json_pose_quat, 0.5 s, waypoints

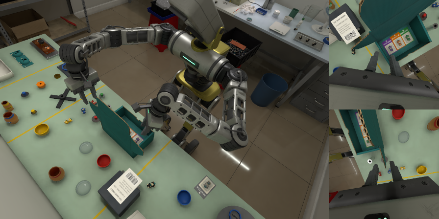R 569 -142 212, -1 14 -99, 100 6 0, 32. L 487 104 189, 30 -17 -94, -65 -76 -7, 31. Base. Camera 751 366 833, -49 -34 -80, -70 70 13
{"right": {"position": [0.569, -0.142, 0.212], "rotation": [0.052, -0.684, -0.726, -0.047], "gripper": 0.032}, "left": {"position": [0.487, 0.104, 0.189], "rotation": [0.027, 0.922, -0.346, 0.173], "gripper": 0.031}, "base": [0.000, 0.000, 0.000]}

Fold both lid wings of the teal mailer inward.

{"left": {"position": [0.509, 0.152, 0.214], "rotation": [0.040, 0.814, -0.571, 0.099]}}
